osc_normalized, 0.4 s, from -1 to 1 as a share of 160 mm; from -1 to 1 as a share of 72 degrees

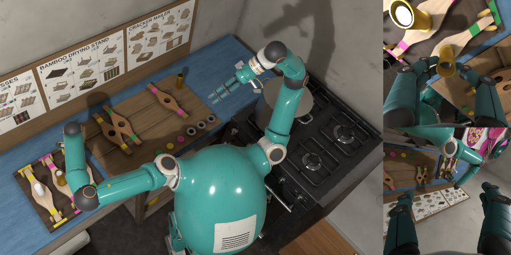R 182 37 636, 0 67 -75, -64 58 51, 126, tips 0 -75 146, 12 74 147, -12 74 147. L 284 558 137, -2 1 -100, 96 -28 -2, 27, tips 0 22 145, 12 -23 147, -12 -21 146. Base. Camera -516 467 1600, 49 -25 -83, -27 -95 13

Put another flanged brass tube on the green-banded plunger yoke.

[0.000, 0.000, 0.000, 0.000, 0.000, 0.000, -1.00, 0.000, 0.000, 0.000, 0.000, 0.000, 0.000, 0.000, 0.000, 0.000, -0.002, 0.002, -0.087, 0.000, 0.000, 0.000, 0.88, 0.000, 0.054, 0.027, 0.000, -0.043, 0.017, 0.000, -0.049, 0.016, 0.000, 0.000, 0.000]
